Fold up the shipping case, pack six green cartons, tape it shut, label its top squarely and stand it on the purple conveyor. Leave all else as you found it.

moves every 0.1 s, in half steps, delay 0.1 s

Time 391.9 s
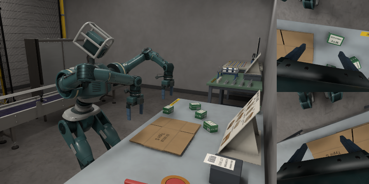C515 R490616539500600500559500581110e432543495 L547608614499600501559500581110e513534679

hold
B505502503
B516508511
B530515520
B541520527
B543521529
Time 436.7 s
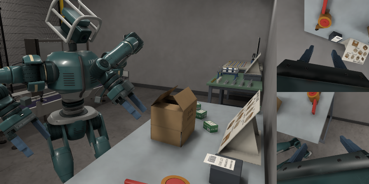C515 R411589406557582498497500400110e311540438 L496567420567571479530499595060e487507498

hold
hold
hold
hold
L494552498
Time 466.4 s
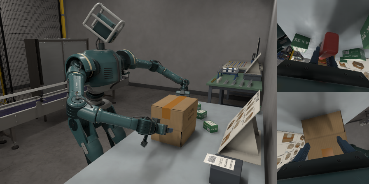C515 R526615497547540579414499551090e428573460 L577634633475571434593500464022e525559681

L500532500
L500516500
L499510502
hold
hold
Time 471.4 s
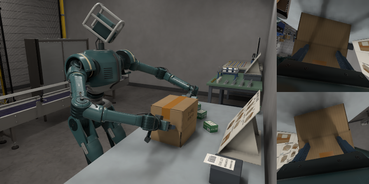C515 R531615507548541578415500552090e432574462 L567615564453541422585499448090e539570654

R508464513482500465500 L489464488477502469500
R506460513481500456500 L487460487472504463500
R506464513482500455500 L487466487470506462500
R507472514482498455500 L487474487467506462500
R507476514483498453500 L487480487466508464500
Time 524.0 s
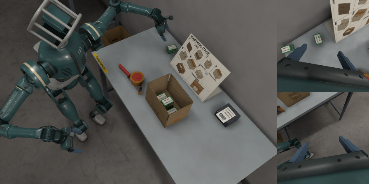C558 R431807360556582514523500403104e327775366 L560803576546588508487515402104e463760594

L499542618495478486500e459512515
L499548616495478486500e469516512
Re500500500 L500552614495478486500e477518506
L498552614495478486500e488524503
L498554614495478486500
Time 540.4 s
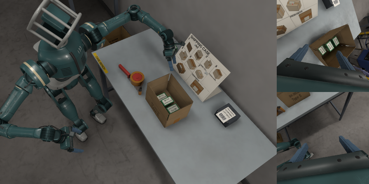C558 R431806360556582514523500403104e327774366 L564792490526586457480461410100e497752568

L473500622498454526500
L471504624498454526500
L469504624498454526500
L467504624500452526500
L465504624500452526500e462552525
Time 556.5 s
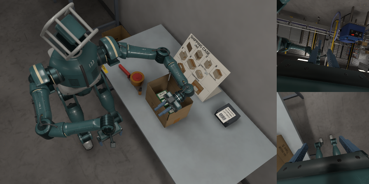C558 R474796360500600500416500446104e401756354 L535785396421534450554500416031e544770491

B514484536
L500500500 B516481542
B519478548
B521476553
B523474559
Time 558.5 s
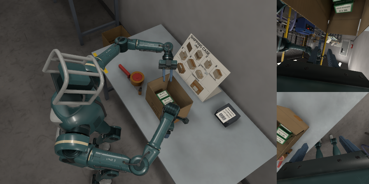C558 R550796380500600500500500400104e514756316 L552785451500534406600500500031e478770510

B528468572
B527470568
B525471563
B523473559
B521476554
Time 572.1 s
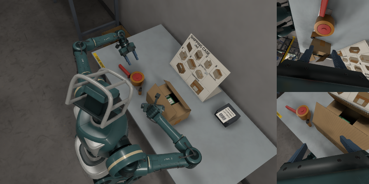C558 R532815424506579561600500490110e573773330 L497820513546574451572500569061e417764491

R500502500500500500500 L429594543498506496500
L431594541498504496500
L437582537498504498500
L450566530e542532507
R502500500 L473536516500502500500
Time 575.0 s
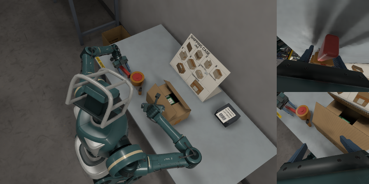C558 R532815424506579561600500490110e573773330 L486857516547571447575500566061e428776492

L500500500500500500460
L500500500500500500460
L500500500500500500461
hold
hold
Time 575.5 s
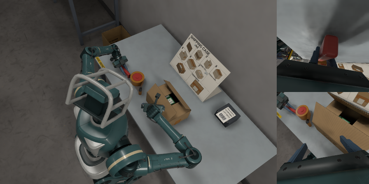C558 R532815424506579561600500490110e573773330 L486857516547571447575500566022e428776492

hold
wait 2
L500474500
L502444500
L510410499
L518390497498500496500
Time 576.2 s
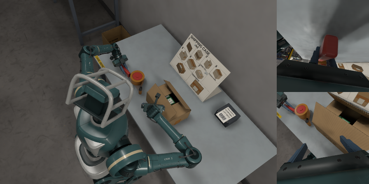C558 R532815424506579561600500490110e573773330 L487850516546572448575500566022e423771492

L528378496500502494500
L536376495500502494500
L543374493500502494500
L543376493500502494500
L543376493500502494500
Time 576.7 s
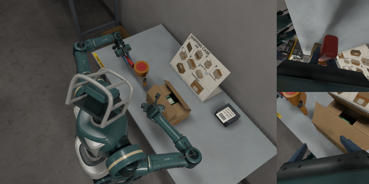C558 R532815424506579561600500490110e573773330 L494821515546573449576497565022e417764491

L543376493501502492500
L543376493503502492500
L543376493502502494500
Re500500500 L541376493500502494500e543474511
L543376491502504494500
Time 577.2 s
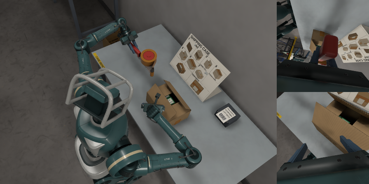C558 R532815424506579561600500490110e573773330 L507785513548573451577492563022e425759493

L549382482507506490500
L558396470513508489500
L572424447523514484500
L584452426532520480500
L587478414538524479500
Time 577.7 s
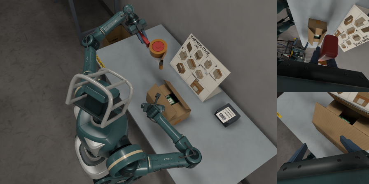C558 R532815424506579561600500490110e573773330 L520760506549575457581479555022e436752495

L585490408540526477500
L585498406540526477500
L585498408540526479500e544486497
L587498406541528483500e557480494
L587498406541528485500e571478489
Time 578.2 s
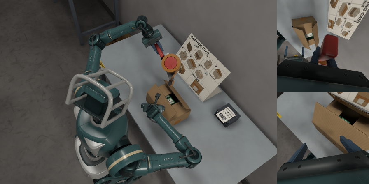C558 R532815424506579561600500490110e573773330 L543757481556579475583449522022e447749494

L585498406543528487500e582476482
R502496504 L585498408543528489500e590472473
R518472523502500500500 L585498406543528489500e591468465
R535450547504500500500 L585498406543526491500e592466455
R547458566506498500500 L585496408545526493500e594466443
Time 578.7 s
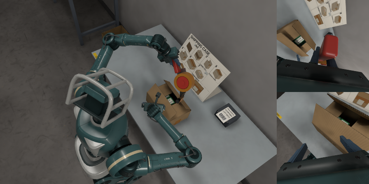C558 R533813426506578562600500490110e573771330 L566757456560580495577441476022e470741488

R557478576506498500500 L585496408544526495500e593468431
R560490579506500500500 L583496406544526497500e590468418
R558496579506500498500 L573496401546526499500e583468410
R553498572 L550496393548528502500e571466405
R544498559504500500500 L526496386550526506500e558466400
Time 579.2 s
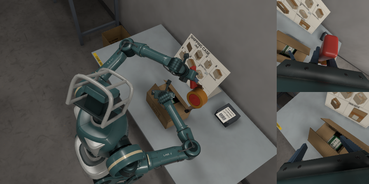C558 R549807446506576565600500491110e571768340 L588757430563576515565459436022e495731466

R526498534 L501496382548524508500e543464401
R507500511 L484496387544522507500
R500500502502500498500 L485496429526514504500
L494498477506506500500
hold
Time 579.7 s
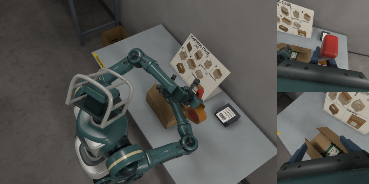C558 R555807454506574567600500491110e569768345 L589757401564570532550493414022e506723442

hold
hold
hold
R498500498
hold
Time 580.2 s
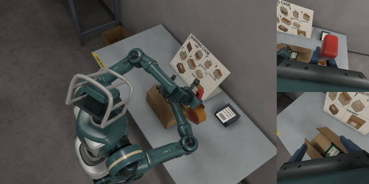C558 R555807454506574567600500491110e569768344 L589757402564571531549493413022e506723443

hold
hold
R500524498
R502548496
R502558494500504500500
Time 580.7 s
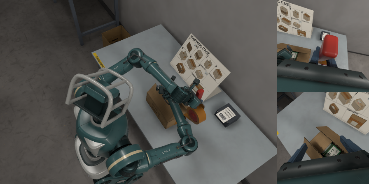C558 R555810454506574567600500491110e569769344 L589757402564571531550493413022e506723443

R502556496502510500500 L500502498
R500556496506522498500 L498526500
R502558496508530497460 L498554500
R502548498510532497460 L498568504
R502536498512532495460 L498568504500500500500
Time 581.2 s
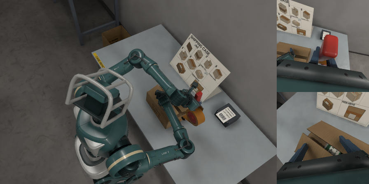C558 R555824453518570569597500474101e568780343 L588765402564570531550492413022e507725444

R504530498512532495463 L498566504
R506528498512530495500 L498568504
R506520498508520497500 L496566506
R502514498 L495564508
L495554510
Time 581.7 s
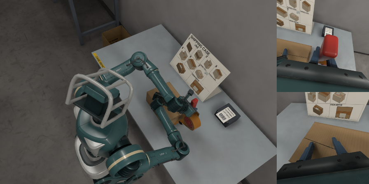C558 R556828453537561570588500453060e563791344 L587786403564570531550493414022e510735447

L495544508
L498524506
hold
L500496500
hold
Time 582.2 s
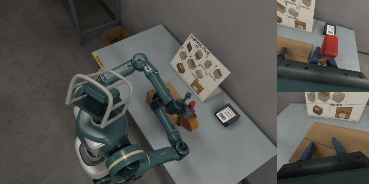C558 R556828453537561570588500453060e563791344 L587792405564571531550493414022e510738448

hold
hold
R498514498 L493498508
R498518498 L489498515
L488498521
R500516498 L489498519e489490515
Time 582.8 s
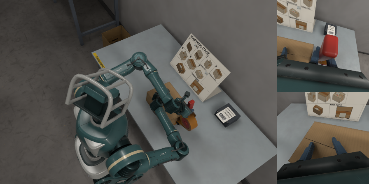C558 R555829453537560571588500453060e563792344 L585792407564570531550493414022e509738450

L489498519
L489500519
L491500517504498502500
hold
L497502508
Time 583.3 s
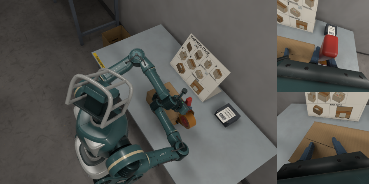C558 R555829453537560571588501453060e563792344 L583791410566570528549489414022e506737455

hold
L497500508
R502518498 L498494506
R502520498 L498486506
L498480506
L500480506
L499480508
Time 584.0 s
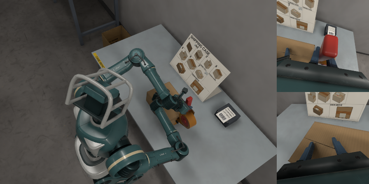C558 R556829453537560571588501453060e563792344 L583789409565570529549489414022e506736455

L497478508
L497478508
L497480508
L499480508
L499480508
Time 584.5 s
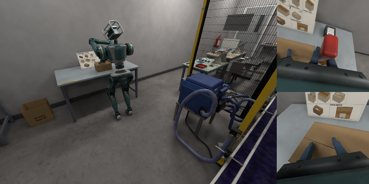C531 R328653758426560532541501591060e436617773 L369607788467570563583489555022e329558707

L492480497
L492480497
L491478495497498504500
L489476494
L485480492500500498500
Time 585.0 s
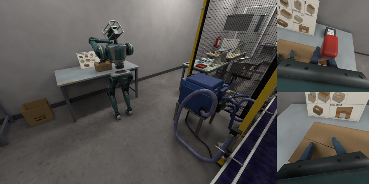C531 R328653758427560532541501591060e436617773 L368602788465570562583492556022e329555706

L483488490503500494500
L487506492503500496500
L492518497
L498516500
hold
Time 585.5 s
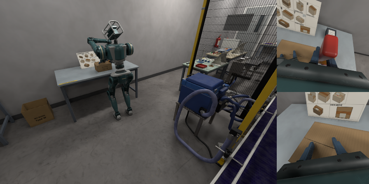C531 R328653758427560532541501591060e436617773 L365602786466570563582490556022e326555704

hold
hold
L498508502
R504516499499502494478 L494508499
R512502488 L485508494501500496500
R520486475 L474508484503500496500e475500478
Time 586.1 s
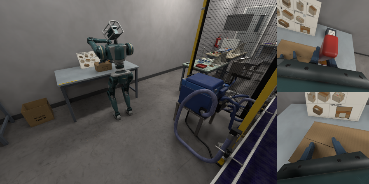C531 R329653757427560533541500591054e436617773 L365602785467570563582489556022e326556704

R526482461 L469508479503500496500e470500471
R531490452 L469510477503500496500e470504471
R531514454e500500500 L469510479501500496500e470506471
R523530465e491472509 L467510479501500496500
R513522482e489468508 L469510479501500496500
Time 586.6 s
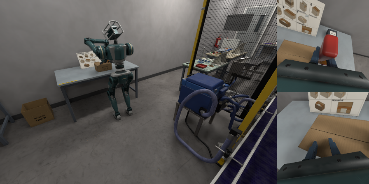C531 R336653746428561533541500591038e435615773 L356601780470569566582483555022e316556695

R507516495e495486503 L469510479501500496500
R502516500 L469510479500500498500
L467510479500500498500
L467510479501500496500
L466510481501500496500
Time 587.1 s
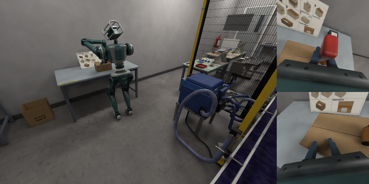C531 R337653745427560533541500591038e435612774 L348601774473569568581478554022e308558686

L469510479500500498500
L467510479500500498500
L463510477501500496500
L459512474503500496500
L459512474503500496500e478512452
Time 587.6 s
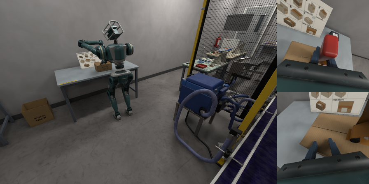C531 R337653745427560533541500591038e435612774 L339602768477567570580472553022e301562675

L459512474501500496500e481512451
L457512474501500496500e481516449
L458514472501500494500e483518449
L458514472501500496500
L458514472501500496500
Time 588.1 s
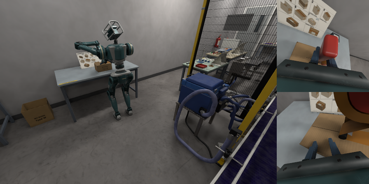C531 R337653745427560533541500591038e435612774 L330602762481566573578465552022e297565663

L457514474501500496500
L457514474501500496500
L459514474500500498500
L459514474503500496500
L459516474503500496500
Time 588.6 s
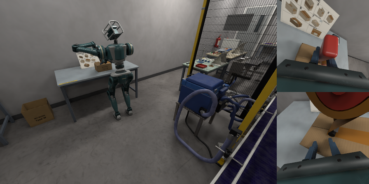C531 R337653745427560533541500591038e435612774 L319603755486563576575457550022e294572645

L458518472503500494500
L460520472503500494500
L459522474503500494500
L459522474501500494500
L457524474501500494500
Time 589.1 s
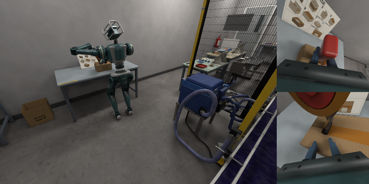C531 R337653745427560533541500591038e435612774 L309605748492559580570446546022e295578631

L457524474501500496500
L457524474501498496500
L459524474501500496500
L461524474500500498500
L472520484498500502500
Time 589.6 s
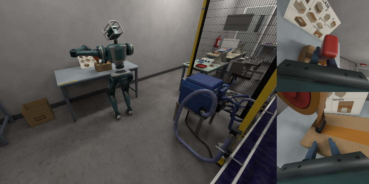C531 R337653745427560533541500591038e435612774 L299608741497554584564437543022e298582620

hold
hold
hold
L482518487498500502500
L465522477500500498500
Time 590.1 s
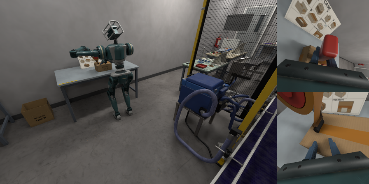C531 R337653745427560533541500591038e435612774 L298608740498553585564436542022e298582620

L458524472501500496500
L459522474501500496500
L463522477501500496500
L465522477500500498500
L467524479500500498500
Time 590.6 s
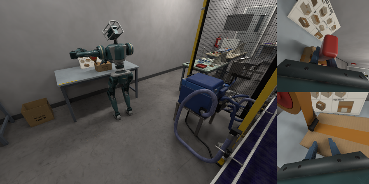C531 R337653745427560533541500591038e435612774 L288611734502548588557428538022e301584613

L469524479500500498500
L467524479500500498500
L467524479500502498500
L467524479500502500500
L469522479500500498500
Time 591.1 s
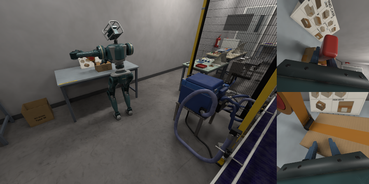C531 R337653745427560533541500591038e435612774 L280615728506544589552422535022e303585610

L472512482505500491500
L474510482508500489500
L478516487510498489500
L485520492510498487500
L489522494508500487500
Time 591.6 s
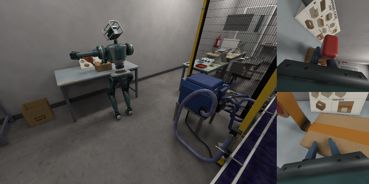C531 R337653745427560533541500591038e435612774 L273620724508540591547418531022e303586609

L489522494508500489500
L491522493508500489500
L495520495508500489500
L511512510505500491500
L525506520
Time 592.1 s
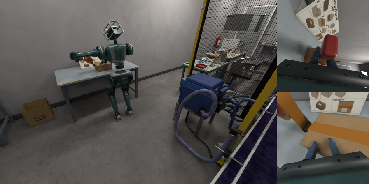C531 R337653745427560533541500591038e435612774 L272626723512533594539412526022e302586611

L522514515
L511530506
L507540505
L507538505
L507522505
